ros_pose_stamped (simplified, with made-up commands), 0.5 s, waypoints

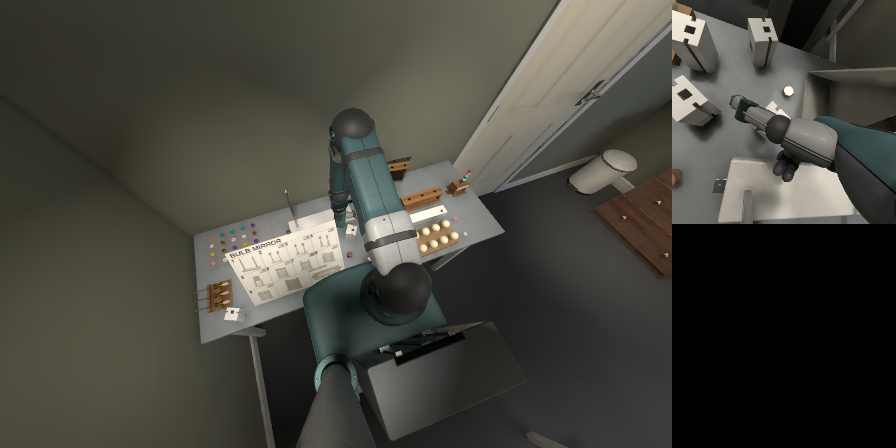R 494 -41 103, 51 -31 -80, -68 42 -60, 0, tips 108 38 71, 20 38 112, 5 40 110. Base. Head -18 62. Camera 1 153 1028, 45 -14 -88, -31 -95 0
pose: {position: {x: 0.4937, y: -0.0414, z: 0.1032}, orientation: {x: -0.464, y: 0.827, z: -0.277, w: 0.156}}
gripper: {position: 0.0000}
thumb: {thumb_x: 0.1083, thumb_y: 0.0377, thumb_z: 0.0709}
index: {index_x: 0.0198, index_y: 0.0381, index_z: 0.1118}
middle: {middle_x: 0.0050, middle_y: 0.0396, middle_z: 0.1097}
base: {forward: 0.0000, left: 0.0000, turn_left: 0.000}
head: {pan: -0.312, tilt: 1.082}

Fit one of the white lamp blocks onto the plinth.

pose: {position: {x: 0.4975, y: -0.0520, z: 0.0514}, orientation: {x: -0.464, y: 0.828, z: -0.276, w: 0.152}}
gripper: {position: 0.0005}
thumb: {thumb_x: 0.1084, thumb_y: 0.0376, thumb_z: 0.0709}
index: {index_x: 0.0200, index_y: 0.0385, index_z: 0.1121}
middle: {middle_x: 0.0050, middle_y: 0.0395, middle_z: 0.1097}
base: {forward: -0.0001, left: 0.0000, turn_left: 0.000}
